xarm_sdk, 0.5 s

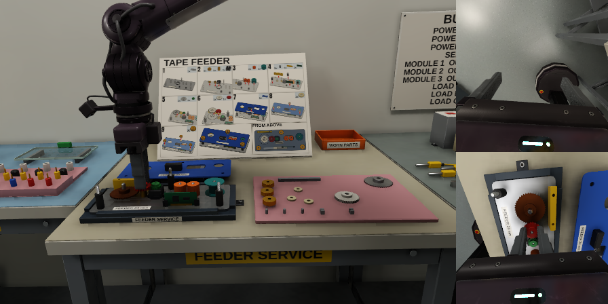R 526 -73 52, 0 0 -100, 64 -77 0, 19. L 486 356 158, 0 0 -100, 0 -100 0, 110. Base. Camera -14 278 307, 63 -71 -31, -76 -65 -4
right.set_servo_cartesian([526.4, -73.4, 52.4, 180.0, -0.1, 39.8])
right.set_gripper_position(145)
left.set_servo_cartesian([486.1, 355.7, 157.7, 179.9, 0.1, 0.0])
left.set_gripper_position(850)
base.move(0.0, 0.0, 0.0)

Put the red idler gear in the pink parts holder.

right.set_servo_cartesian([517.0, -82.0, 81.9, 180.0, -0.2, 39.8])
right.set_gripper_position(0)
left.set_servo_cartesian([486.1, 355.9, 157.6, 179.9, 0.1, 0.0])
